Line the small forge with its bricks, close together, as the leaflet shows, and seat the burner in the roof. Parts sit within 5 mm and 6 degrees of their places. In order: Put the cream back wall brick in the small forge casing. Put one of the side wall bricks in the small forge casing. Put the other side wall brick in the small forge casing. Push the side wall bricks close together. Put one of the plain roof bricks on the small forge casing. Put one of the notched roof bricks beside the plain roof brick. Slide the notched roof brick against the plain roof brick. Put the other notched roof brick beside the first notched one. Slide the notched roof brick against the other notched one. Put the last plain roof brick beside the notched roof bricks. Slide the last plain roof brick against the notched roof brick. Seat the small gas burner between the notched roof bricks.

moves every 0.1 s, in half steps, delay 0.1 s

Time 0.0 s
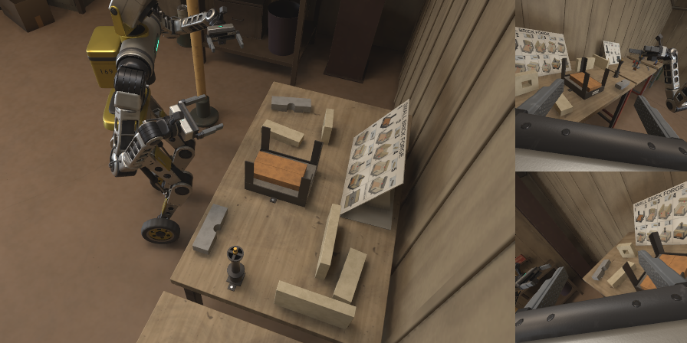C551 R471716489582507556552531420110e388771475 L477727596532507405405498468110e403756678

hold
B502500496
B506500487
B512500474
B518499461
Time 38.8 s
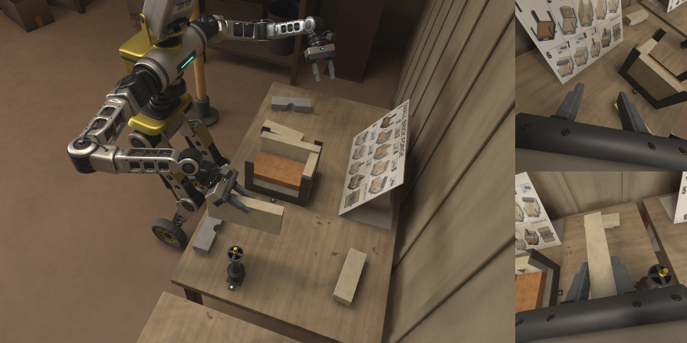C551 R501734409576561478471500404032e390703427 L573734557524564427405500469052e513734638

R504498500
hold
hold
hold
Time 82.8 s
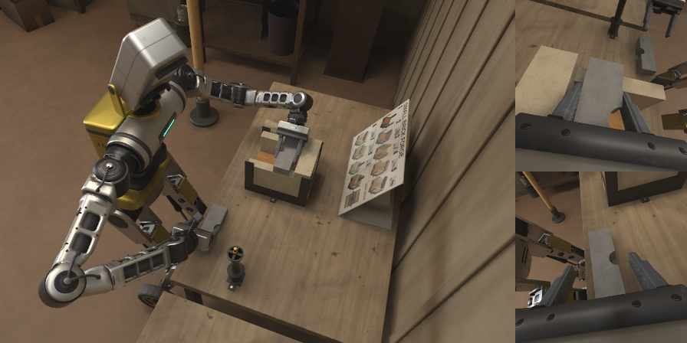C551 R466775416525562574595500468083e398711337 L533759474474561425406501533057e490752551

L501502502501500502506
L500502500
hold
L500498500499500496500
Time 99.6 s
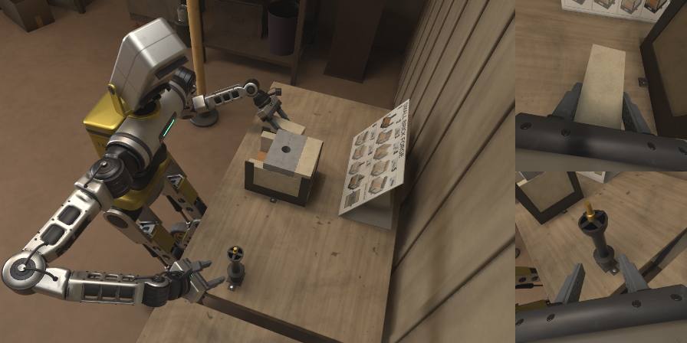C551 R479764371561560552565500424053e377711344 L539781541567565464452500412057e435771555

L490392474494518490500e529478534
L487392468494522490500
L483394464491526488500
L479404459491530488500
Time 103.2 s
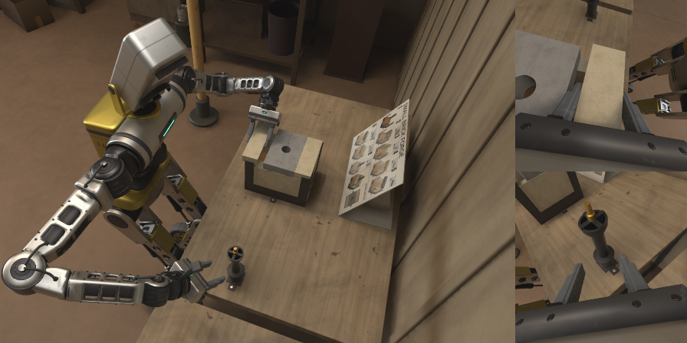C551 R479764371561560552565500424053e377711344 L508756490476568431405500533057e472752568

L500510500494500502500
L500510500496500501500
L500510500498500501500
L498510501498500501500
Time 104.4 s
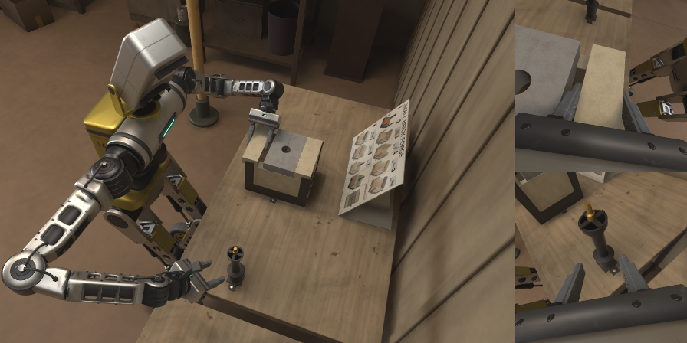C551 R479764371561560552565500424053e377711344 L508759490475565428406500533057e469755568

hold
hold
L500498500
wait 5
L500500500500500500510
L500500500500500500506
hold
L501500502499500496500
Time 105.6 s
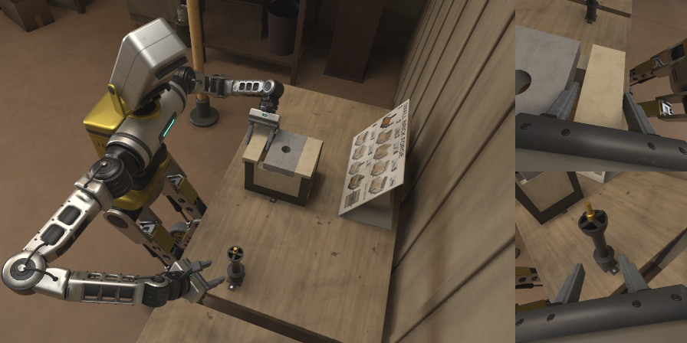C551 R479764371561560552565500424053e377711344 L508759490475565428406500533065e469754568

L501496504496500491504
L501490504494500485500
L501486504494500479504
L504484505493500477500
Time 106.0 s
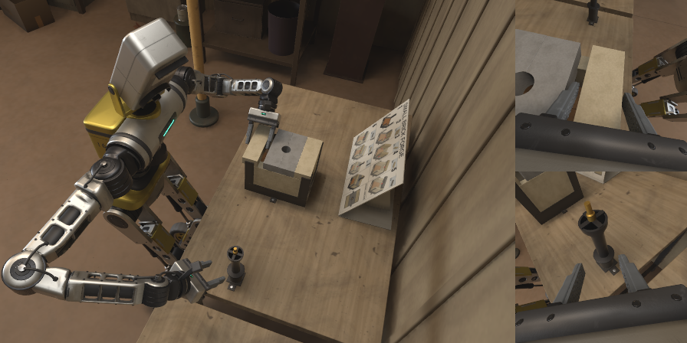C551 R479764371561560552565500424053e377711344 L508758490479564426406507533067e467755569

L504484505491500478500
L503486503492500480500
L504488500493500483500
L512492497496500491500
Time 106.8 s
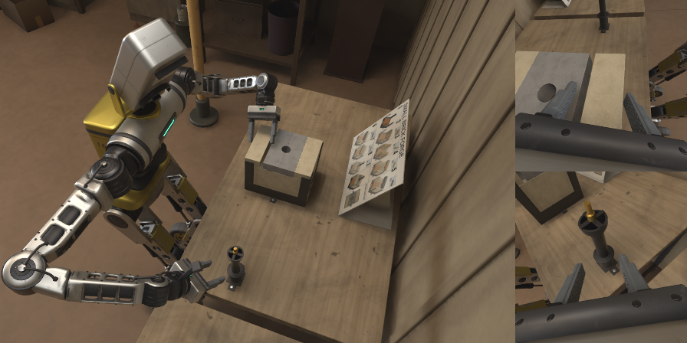C551 R479764371561560552565500424053e377711344 L512754490493562422410529531074e465756569

L513500495
hold
hold
R509506507 L504500499
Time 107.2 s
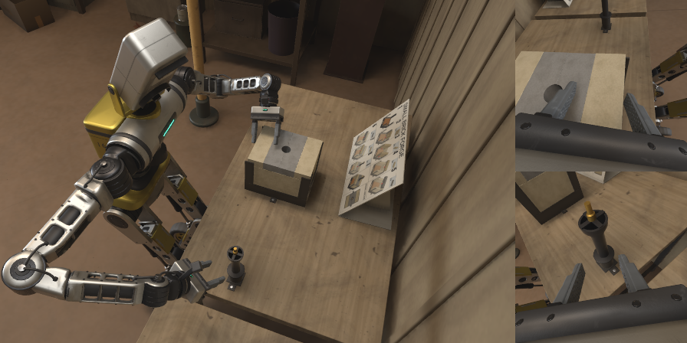C551 R479764371561560552565500424053e377711344 L515754489492562422410529532074e467755568

R519514516 L504498499
R533526528 L498492501501500502500
R542532535 L491480504502500506503
R543530537 L491464504505500513503
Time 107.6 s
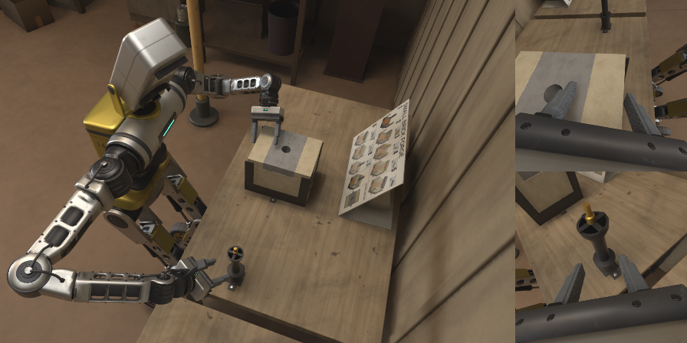C551 R483767375561560552565500424053e382710342 L514753489492562422409528532074e468755568

R537528533500500500491 L501452504508496520500
R532522526 L532458504506484519500
R526518522500500500493 L562472505503472512500
R520514518 L576480506501466508500e528488489
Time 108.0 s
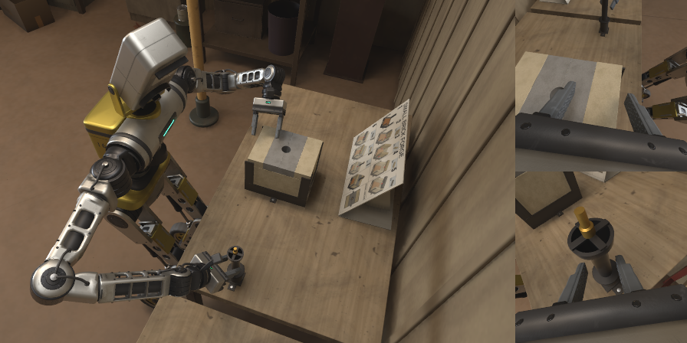C551 R492773382560560552565500424044e394710338 L516744490488564424405515528077e475749569

R516512513 L578480507500464506500e527490487
R509508507 L581480508500464506500
L581482508500464506500
L579482509500464504500
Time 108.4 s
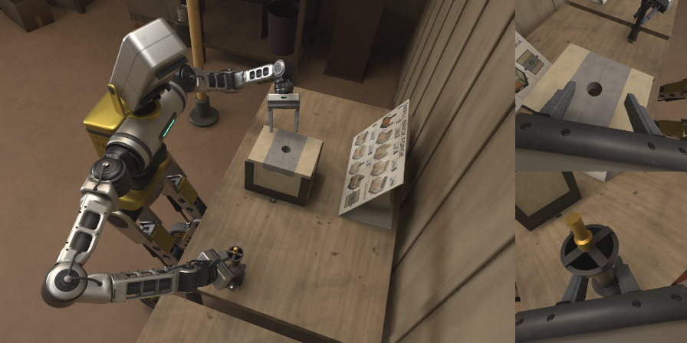C551 R495775385560560552566500424039e400710337 L533740492504565424400509503077e482746566

L577482510498464505500
L579480509498464505500
L579480509498464505500
L575482509498466505500
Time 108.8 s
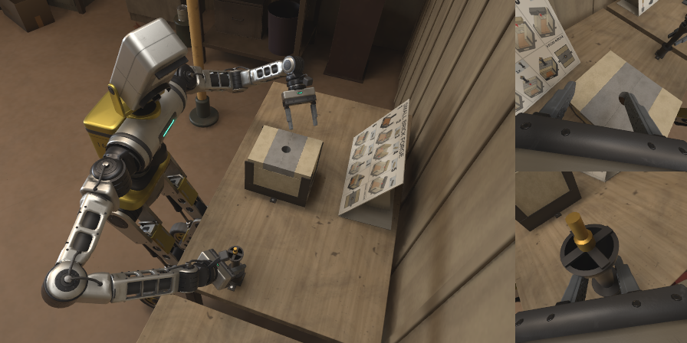C551 R495775385560560552565500424039e400710337 L550736494521564426403504476077e488743563

L566484508498470505500
L550488506499476503500
L532492504498484501500
L514496503500492500500
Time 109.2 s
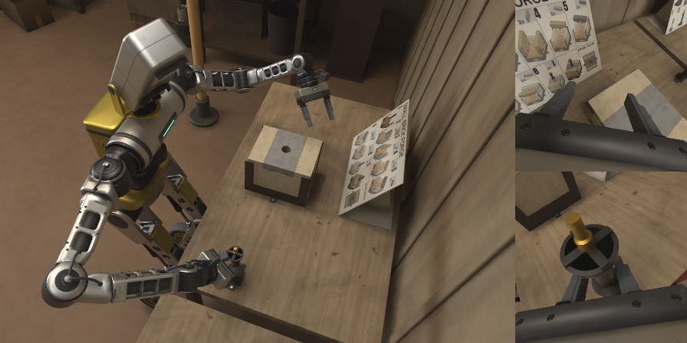C551 R495775385560560552565500424039e400710337 L564732496534564432411500455077e493740559

hold
L500500500
hold
hold
hold
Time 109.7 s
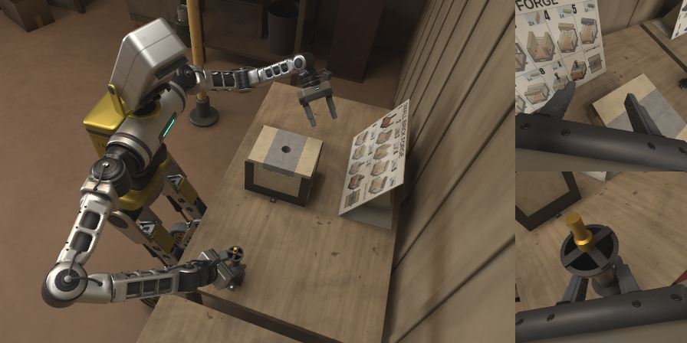C551 R495775385560560552565500424039e400710337 L566732496537564433412500452077e494739559

R500500500500500500461
hold
hold
hold
R500492500
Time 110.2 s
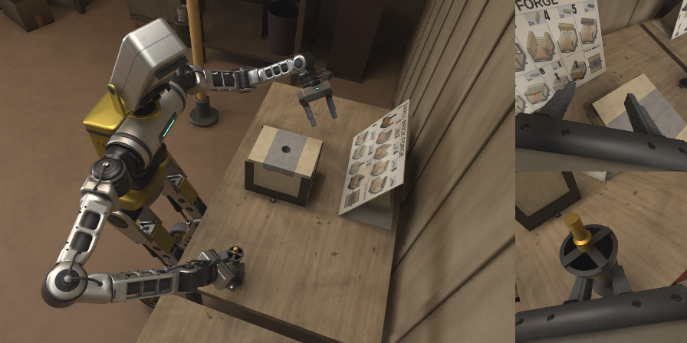C551 R495775385560560552565500424026e400710337 L566732496537564433412500452077e494739559

R500478500
R502454499
R500432500
R507422517
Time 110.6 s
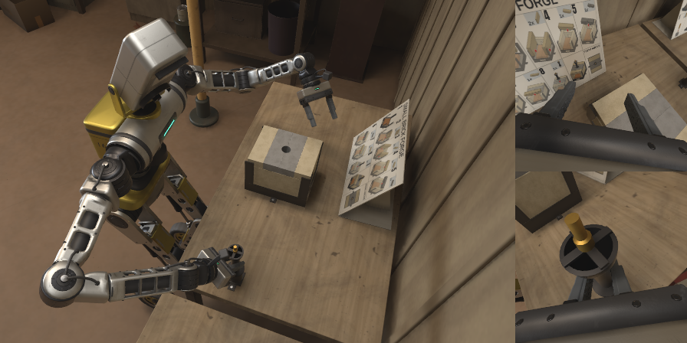C551 R495771385560560552565500424026e398709337 L566732496537564433412500452077e494739559

R518430545
R531440572
R537446586e569474494
R539446592e583464497
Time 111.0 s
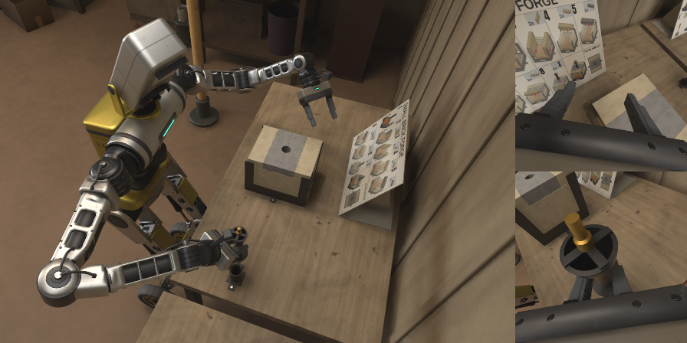C551 R499756393560561552565500424026e401707337 L566732496537564433412500452077e494739559

R537446593
R536446591
R536442591
R538442588e594454529
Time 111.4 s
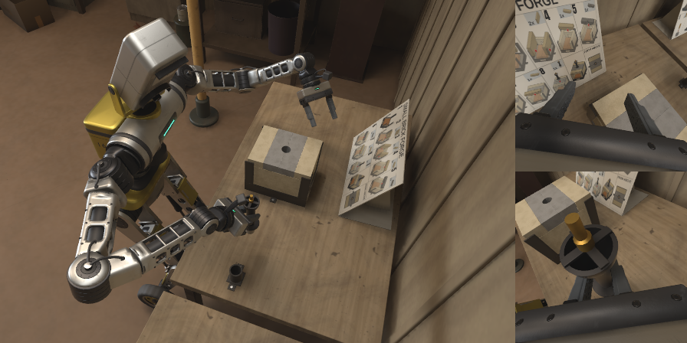C551 R507745413560561552566500425026e420699338 L566732496537564433412500452077e494739559

R538444588
R536444591
R536446591
R539448592e583460562
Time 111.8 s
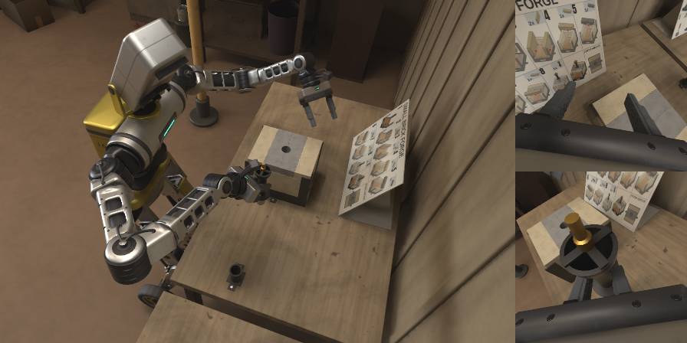C551 R515733433560561552565500424026e441690346 L566732496537564433412500452077e494739559

R540452594e578460570
R539458597e574466576
R539464597e569474580
R541476598e565482586
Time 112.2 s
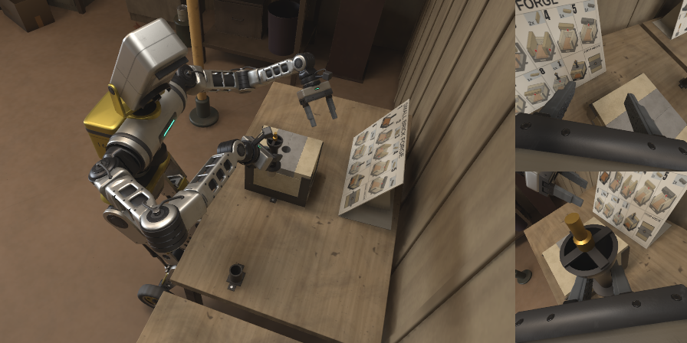C551 R523724454560561552565500424026e458682361 L566732496537564433412500452077e494739559

R542488599e561490592
R541506596e554502591
R537524586e547514585
R531534565e537524565
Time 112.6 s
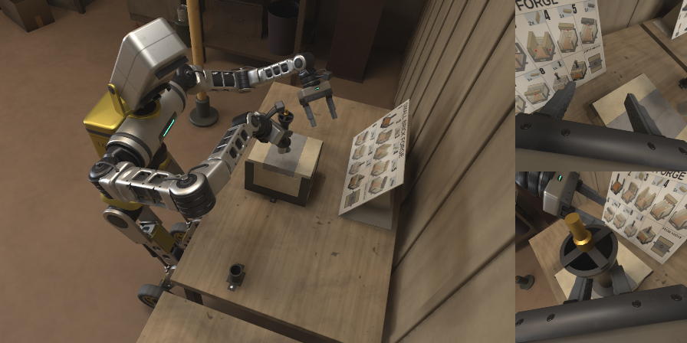C551 R532721476560561552565500424026e471680381 L566732496537564433412500452077e494739559

R520534539e523522542
R509524518
R503510503
hold
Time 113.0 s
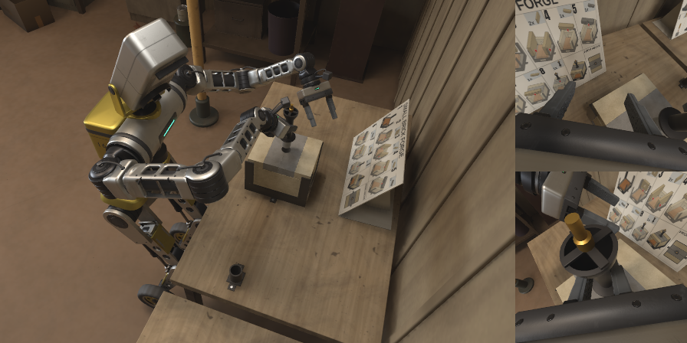C551 R537728487560560552565500424026e477684392 L566732496537564433412500452077e494740559

hold
hold
R500510500
R500520500
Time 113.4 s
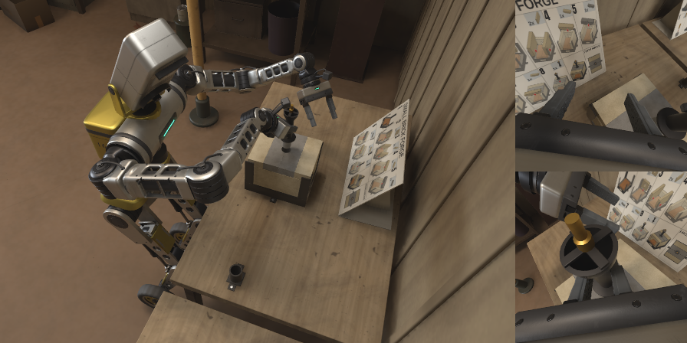C551 R537728486560560552565500424026e477684392 L566732496537564433412500452077e494739559

R499522498
R499516498
R499514498
R500516500
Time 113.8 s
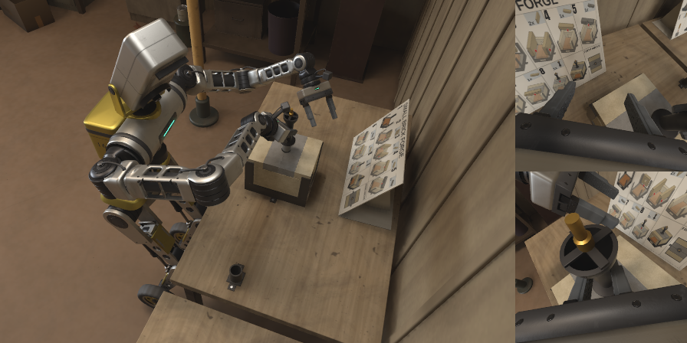C551 R537733486560560552565500424026e478687391 L566732496537564433412500452077e494739559

R498524501
R498532501
R497534499
R499530498e505518502
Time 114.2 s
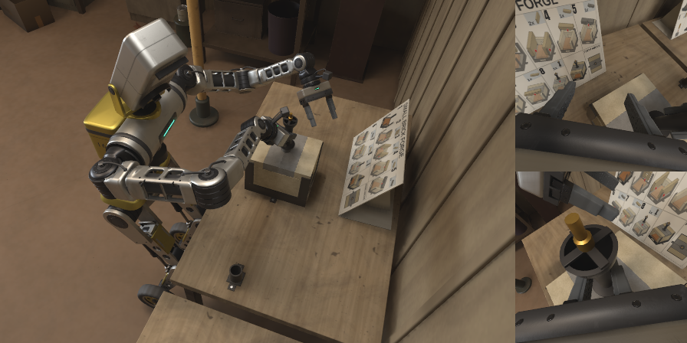C551 R537738486560560552565500424026e479691391 L566732496537564433412500452077e494739559

R500524500e503512503
R500518500e503510501
Re501508497
hold
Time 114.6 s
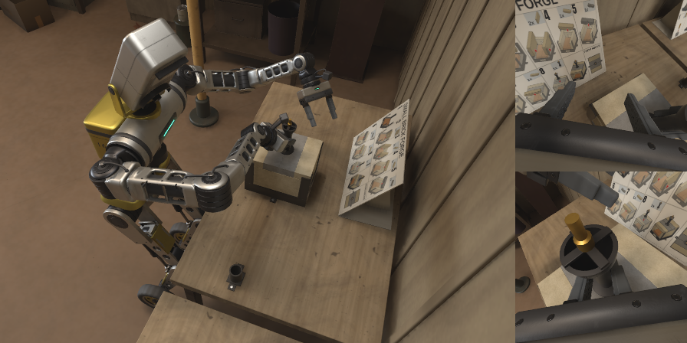C551 R537744487560560552565500424026e480694392 L566732496537564433412500452077e494739559

hold
hold
R500502500500500500526
hold
hold
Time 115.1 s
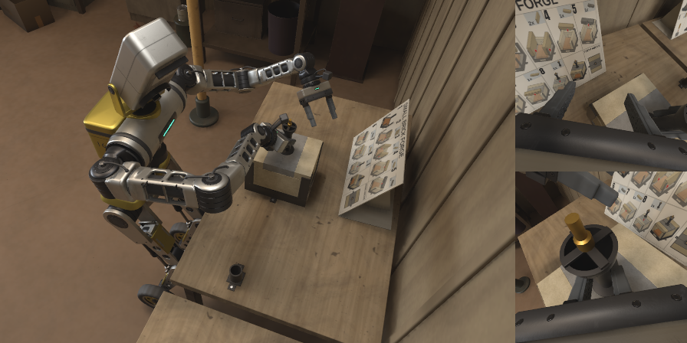C551 R537744486560560552565500424034e480695392 L566732496537564433412500452077e494739559

hold
R493498494500500500504
R481490484
R467480472500500500508e485480467
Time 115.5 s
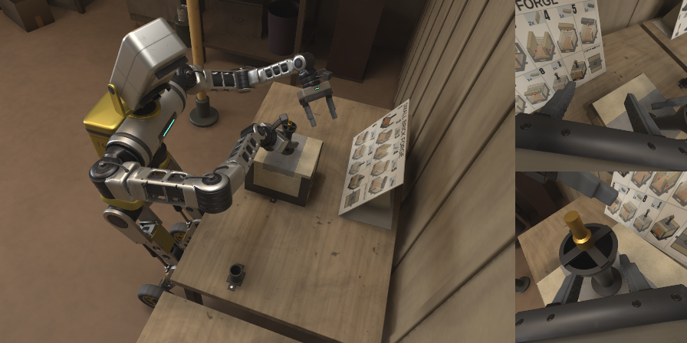C551 R536744486560560552565500424056e480695391 L566732496537564433412500452077e494739559

R454474460e478474455
R452460455500500500503e470466447
R459440456500498500500e463452450
R464428454500492500500
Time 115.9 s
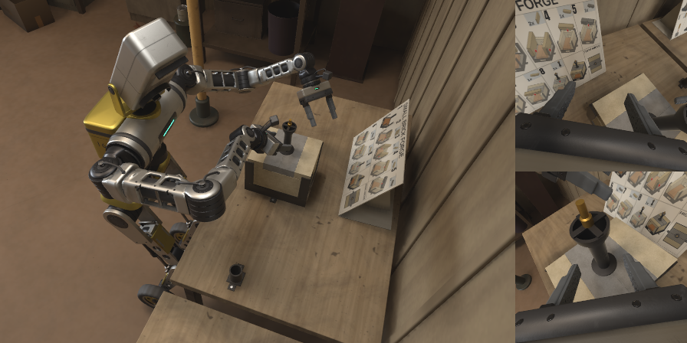C551 R528738478561560552565500424067e475689381 L566732496537564433412500452077e494739559

R465426445500486500500
R464442431501482502500
R457470420501478502500
R455502415500476500500e423512417
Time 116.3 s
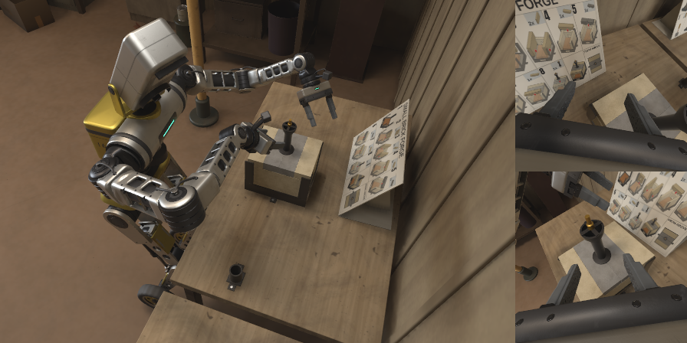C551 R520724466556560558572500430067e463680368 L566732496537564433412500452077e494739559

R455528415500478500500e426532422
R458546418500478500500e430556429
R460558421498480501500
R463562429500482500500
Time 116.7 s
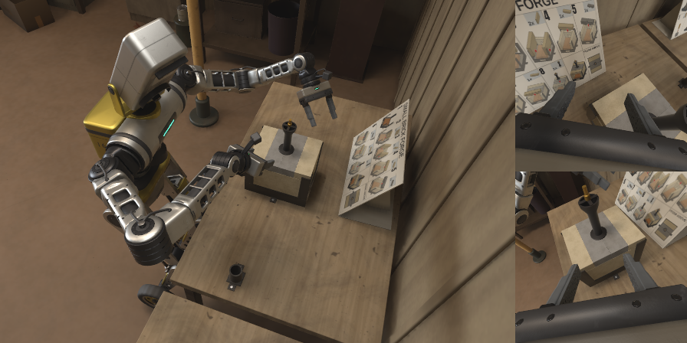C551 R510728447546560566582500443067e447687350 L566732496537564433412500452077e494739559

R467564438500484500500
R474556452498486501500
R484542470498490501500
R491526484
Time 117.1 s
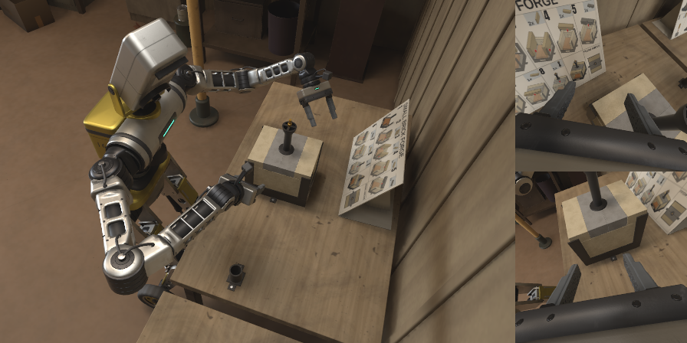C551 R503741434537560571588500453067e435700342 L566732496537564433412500452077e494739559

hold
R499502498
hold
hold
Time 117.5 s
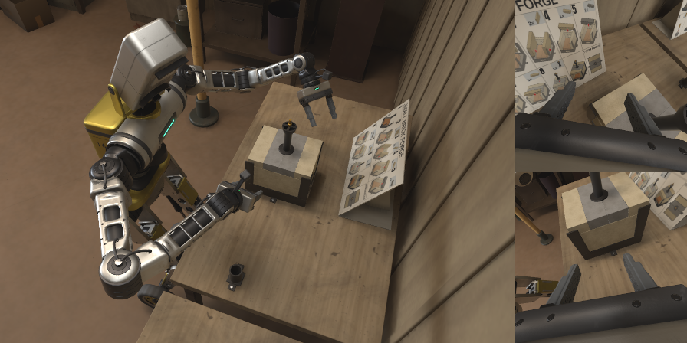C551 R502744432536560571589500455067e433703341 L566732496537564433412500452077e494739559

hold
hold
hold
hold
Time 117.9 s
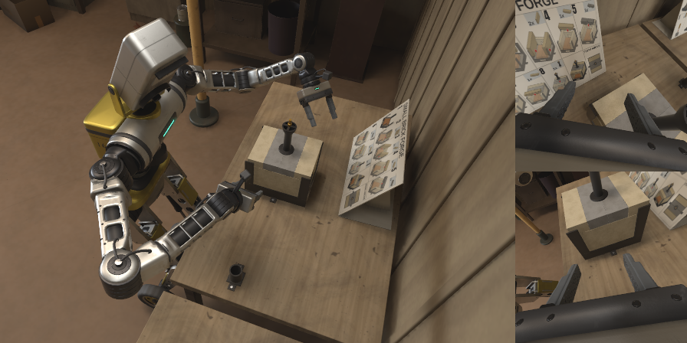C551 R502744432536560571589500455067e433702341 L566732496537564433412500452077e494739559

hold
hold
hold
hold
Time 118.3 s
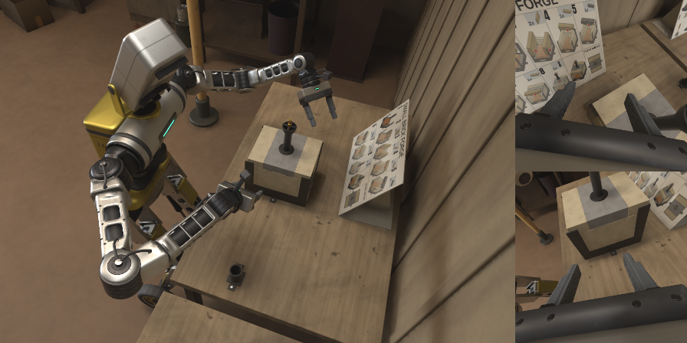C551 R502744432536560571589500455067e433702341 L566732496537564433412500452077e494739559

done
